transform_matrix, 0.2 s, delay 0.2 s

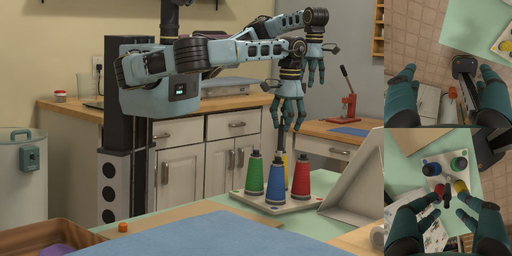R 508 -81 225, 1 -1 -100, -79 61 -1, 34, tips 19 -26 130, 19 25 131, -19 23 130, -19 -22 130. L 449 300 315, 0 0 -100, 0 -100 0, 112, tips 19 66 131, 19 -66 131, -19 -66 131, -19 66 131. Base. Camera 1076 -1655 524, -48 86 -19, 87 49 3
right matrix: -0.615 -0.789 0.006 0.508 -0.789 0.615 -0.009 -0.081 0.004 -0.010 -1.000 0.225; gripper: 0.034; thumb: 0.019 -0.026 0.130; index: 0.019 0.025 0.131; middle: -0.019 0.023 0.130; ring: -0.019 -0.022 0.130
left matrix: 1.000 0.001 -0.002 0.449 0.001 -1.000 -0.001 0.300 -0.002 0.001 -1.000 0.315; gripper: 0.112; thumb: 0.019 0.066 0.131; index: 0.019 -0.066 0.131; middle: -0.019 -0.066 0.131; ring: -0.019 0.066 0.131
base: 0.000 0.000 0.000

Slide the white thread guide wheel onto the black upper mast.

right matrix: -0.635 -0.772 0.007 0.507 -0.772 0.635 -0.002 -0.099 -0.003 -0.006 -1.000 0.276; thumb: 0.019 -0.024 0.131; index: 0.019 0.026 0.131; middle: -0.019 0.025 0.131; ring: -0.019 -0.025 0.131
left matrix: 1.000 0.000 -0.001 0.449 0.000 -1.000 0.000 0.300 -0.001 0.000 -1.000 0.315
